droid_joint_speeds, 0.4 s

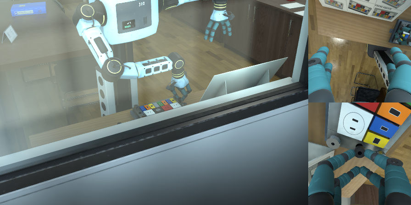R joints 42 3 -81 86 -131 78 67, 323 130 70, -7 25 -97, -98 -20 2, 15, tips 19 -15 130, 19 16 131, -19 7 127, -19 -5 127. L joints 118 98 -103 133 -83 103 -54, 322 361 337, 0 0 -100, 0 -100 0, 112, tips 19 66 131, 19 -66 131, -19 -66 131, -19 66 131. Torso joints 788. Base. Camera 1537 -896 966, -71 49 -51, 59 81 -3

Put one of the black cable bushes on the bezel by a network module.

[-0.08, 0.13, 0.05, 0.05, 0.07, -0.19, -0.14, 1.00, 0.000, 0.000, 0.000, 0.000, 0.000, 0.000, 0.000, 0.000, 0.000, 0.000, 0.000, 0.000, 0.00, 0.01, 0.00, -0.01, 0.00, 0.00, -0.01, 0.00, 0.000, 0.000, 0.000, 0.000, 0.000, 0.000, 0.000, 0.000, 0.000, 0.000, 0.000, 0.000, 0.000, 0.000, 0.000, 0.000]
